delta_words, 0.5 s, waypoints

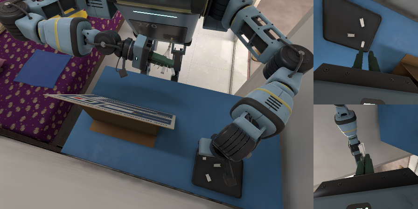R 43 418 351, 95 20 -25, -19 98 6, 1. L 185 598 88, 0 100 0, -99 -1 16, 16. Base. Camera 699, 0 90 43, 100 0 0

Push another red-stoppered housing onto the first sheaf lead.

R right 0 tipaway 0 close 1 L right 9 down 49 near 10 tipnear 1 B499500500
